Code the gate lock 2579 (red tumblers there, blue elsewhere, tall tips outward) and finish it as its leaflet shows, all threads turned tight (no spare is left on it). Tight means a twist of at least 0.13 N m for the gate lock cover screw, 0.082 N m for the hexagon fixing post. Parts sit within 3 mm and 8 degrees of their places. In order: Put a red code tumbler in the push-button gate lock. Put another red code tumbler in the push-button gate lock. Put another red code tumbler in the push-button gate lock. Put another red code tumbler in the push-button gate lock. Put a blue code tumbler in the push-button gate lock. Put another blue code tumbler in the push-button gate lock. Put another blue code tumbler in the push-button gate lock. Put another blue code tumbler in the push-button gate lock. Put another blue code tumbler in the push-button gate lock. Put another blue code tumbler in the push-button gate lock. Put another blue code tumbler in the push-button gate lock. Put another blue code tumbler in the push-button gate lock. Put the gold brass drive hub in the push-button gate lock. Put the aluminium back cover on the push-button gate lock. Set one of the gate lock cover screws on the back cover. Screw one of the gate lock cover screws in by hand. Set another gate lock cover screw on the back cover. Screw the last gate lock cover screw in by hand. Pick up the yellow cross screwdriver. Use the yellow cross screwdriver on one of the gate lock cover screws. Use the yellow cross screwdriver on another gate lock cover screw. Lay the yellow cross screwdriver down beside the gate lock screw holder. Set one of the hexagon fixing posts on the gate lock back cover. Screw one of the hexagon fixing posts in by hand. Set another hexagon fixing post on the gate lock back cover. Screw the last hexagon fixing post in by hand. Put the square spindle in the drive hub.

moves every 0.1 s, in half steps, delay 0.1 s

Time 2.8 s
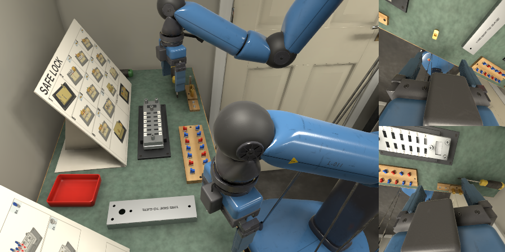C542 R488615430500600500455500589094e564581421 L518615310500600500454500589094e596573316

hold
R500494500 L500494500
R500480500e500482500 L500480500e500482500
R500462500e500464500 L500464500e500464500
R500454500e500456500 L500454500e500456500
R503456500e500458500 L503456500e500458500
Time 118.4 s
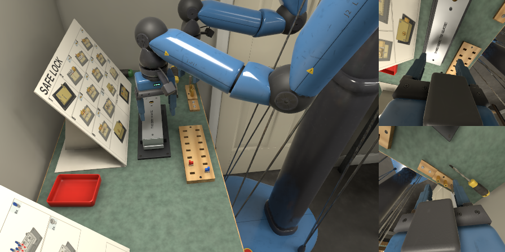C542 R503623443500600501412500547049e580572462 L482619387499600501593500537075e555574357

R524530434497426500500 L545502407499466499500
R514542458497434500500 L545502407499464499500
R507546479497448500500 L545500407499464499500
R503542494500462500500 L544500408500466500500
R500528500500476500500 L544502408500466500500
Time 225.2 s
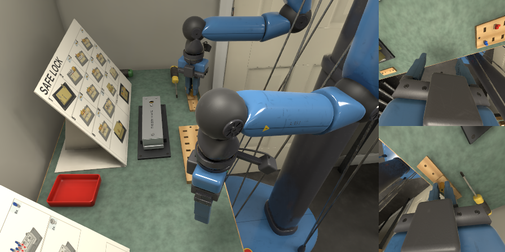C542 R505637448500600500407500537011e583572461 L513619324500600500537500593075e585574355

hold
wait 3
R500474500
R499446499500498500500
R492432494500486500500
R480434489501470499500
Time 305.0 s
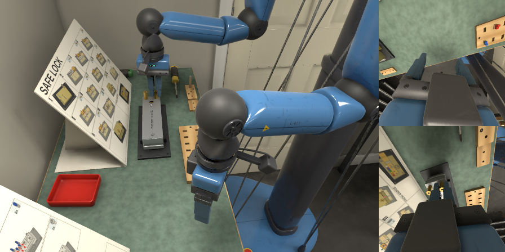C542 R474626428500600500600500500018e549575454 L513619324500600500537500593075e585574355

hold
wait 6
R501476501
R506456506
R527466533500496500500
R552486561500492500500
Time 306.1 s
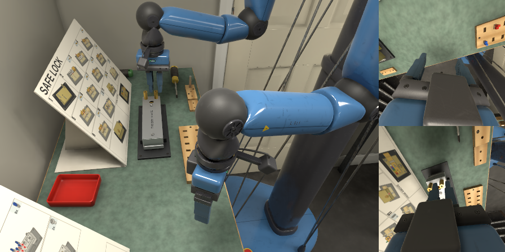C542 R475620429500600500600500500018e552575455 L513619324500600500537500593075e585574355

R566496575500492500500
R568498579500492500500
R568500579501492499500
R566502578501492499500
R559504568501492499500
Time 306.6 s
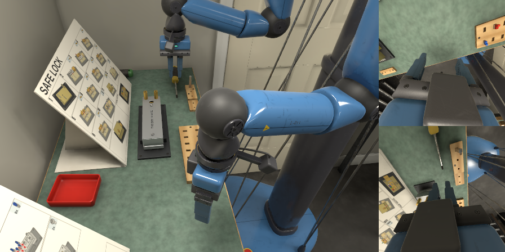C542 R493619450500600499600500508018e574574457 L513619324500600500537500593075e585574355

R548508557503492500500
R530518538
R517526520501496499500
R506522508
R500514503
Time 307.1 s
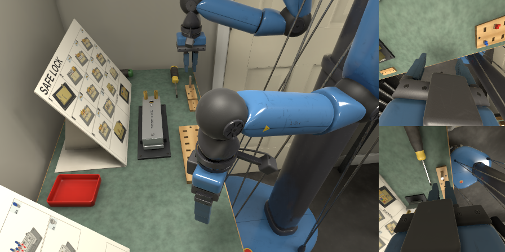C542 R503623461500600500599500514018e582572454 L513619324500600500537500593075e585574355

hold
hold
hold
R503500500
hold
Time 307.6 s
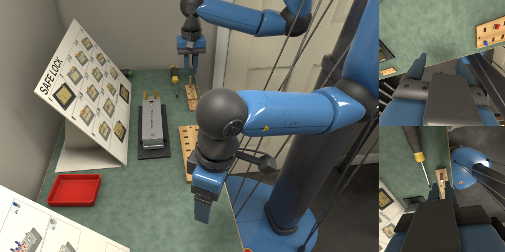C542 R503624461500600500599500514018e582572454 L513619324500600500537500593075e585574355

R500500500
hold
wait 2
R500518500
R499538501
R500540500
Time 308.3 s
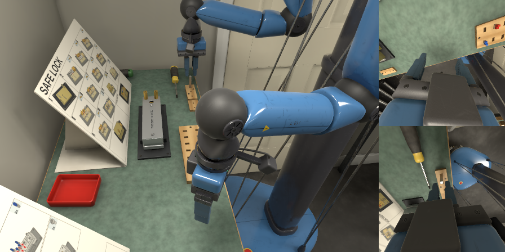C542 R503629462501600500599499514018e582572454 L513619324500600500537500593075e585574355

R500532500
R500520500
hold
hold
R500498500499500501482
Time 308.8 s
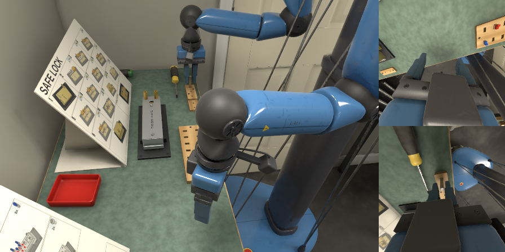C542 R503633461500600500599500514018e582572454 L513619324500600500537500593075e585574355

hold
hold
hold
hold
hold
hold
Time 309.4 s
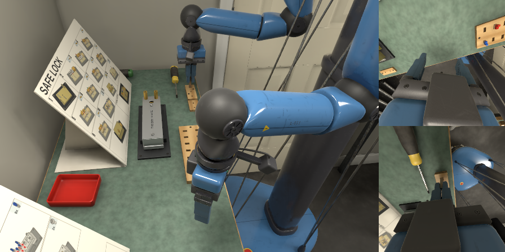C542 R503633461500600499599500514007e582572454 L513619324500600500537500593075e585574355

hold
R500476500
R500452500
R497434494
R493426482
R480446455
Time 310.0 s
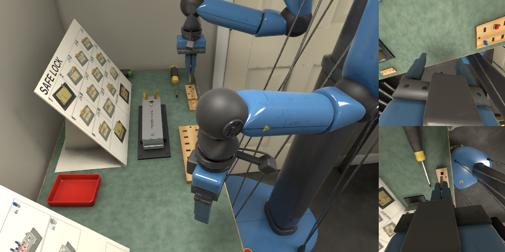C542 R502619460499600500599501514007e581572455 L513619324500600500537500593075e585574355

R468476431
R459492417
R458498409500500500500
R458500409
R458500409
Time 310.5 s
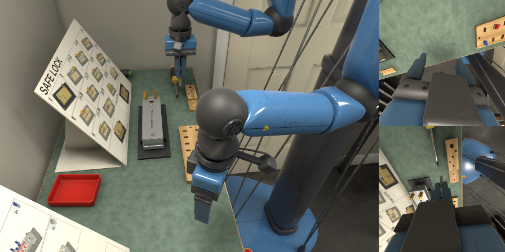C542 R492616437500600501599500514007e566575459 L512619324500600500537500593075e585574355

R456500414
R452500424
R446500449
R442500476
R448498493
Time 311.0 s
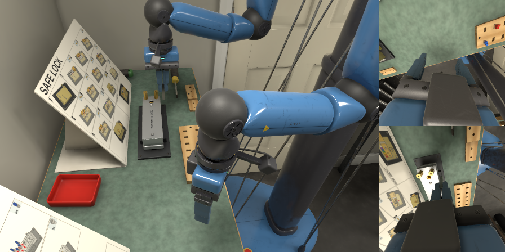C542 R478616421500600500599500514007e549575453 L513619324500600500537500593075e585574355

R458498500
R472498503
R486498503
R496500501
hold
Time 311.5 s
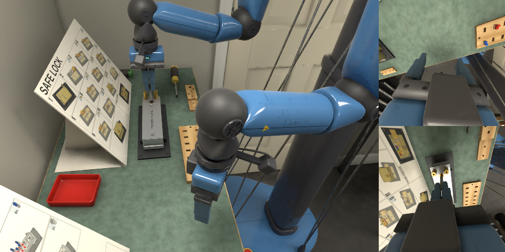C542 R471616421500600500599500514007e543574451 L513619324500600500537500593075e585574355

hold
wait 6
R501512499
R501522499
R501524499
R500522500
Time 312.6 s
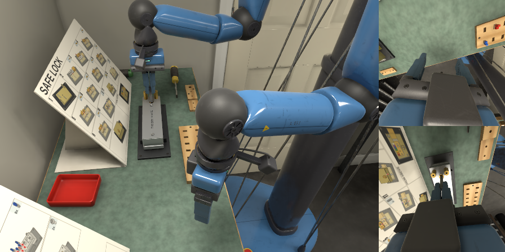C542 R471619421500600500599500514007e544574451 L513619324500600500537500593075e585574355

R500524500
R500526500
R500516500
hold
hold
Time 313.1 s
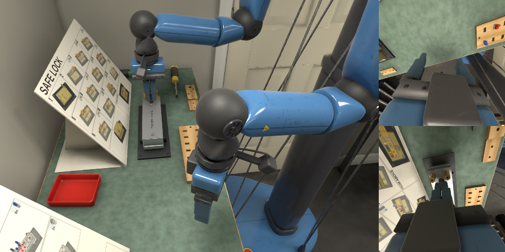C542 R471625421500600500599500514007e545574451 L513619324500600500537500593075e585574355

R500500500500498500510
R500500500500498500508
hold
hold
hold
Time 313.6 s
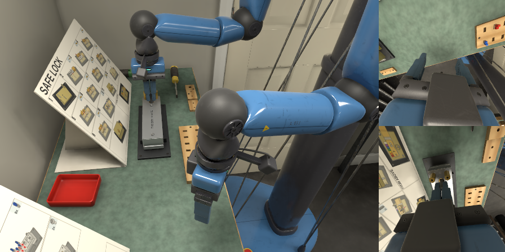C542 R471625421500600500599500515015e545575451 L513619324500600500537500593075e585574355

hold
R500500500
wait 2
R500474500
R503452506500500500525
R513458533
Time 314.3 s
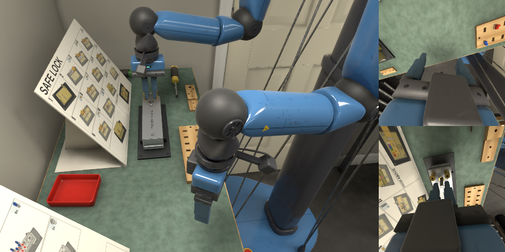C542 R471620421499600500599500515015e544574451 L513619324500600500537500593075e585574355

R524476564
R531488585
R534496593
R528500579
R521502555
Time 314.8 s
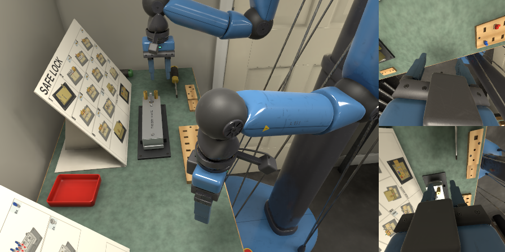C542 R479616442500600499599501514040e556576456 L513619324500600500537500593075e585574355

R511502528
hold
hold
hold
hold
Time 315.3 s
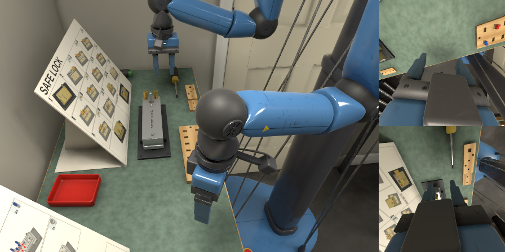C542 R480617446500600500599500515040e558576456 L513619324500600500537500593075e585574355

hold
hold
hold
hold
hold
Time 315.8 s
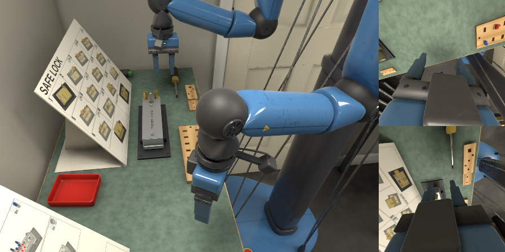C542 R480617446500600500599500515040e557576456 L513619324500600500537500593075e585574355

hold
hold
hold
hold
hold
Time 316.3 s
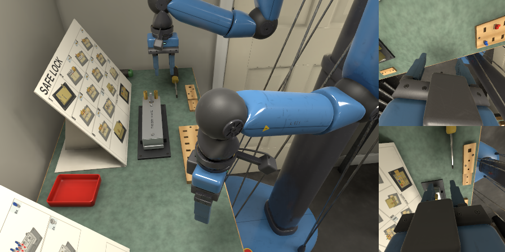C542 R480617446500600500599500515040e557576456 L513619324500600500537500593075e585574355

done
